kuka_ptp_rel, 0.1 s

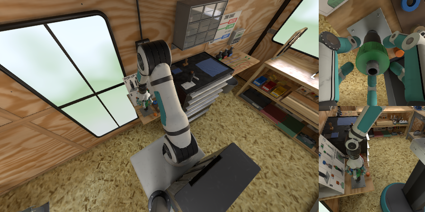R joints 8 37 109 0 34 168, 557 -68 135, 0 0 -100, -100 -7 0, 69, tips 0 -42 147, 40 -13 147, 25 35 147, -25 34 147, -41 -13 146. Torso joints 776. Camera 3 146 912, 48 -32 -82, -55 -83 0

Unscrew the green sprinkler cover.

GRIP(69.2)
